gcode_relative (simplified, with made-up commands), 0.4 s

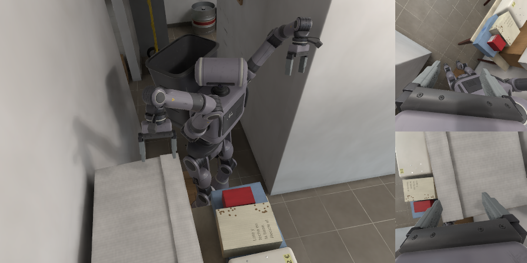R 172 -587 1460, 24 -38 -89, -68 -72 12, 94. L 360 182 1423, 17 -34 -92, -34 -90 27, 94. Camera 631 -951 2182, -42 54 -73, 81 58 -4

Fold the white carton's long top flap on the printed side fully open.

T1 G91 G1 X24.8 Y-9.8 Z-7.1 A0.7 B-12.5 C2.0 S94.0
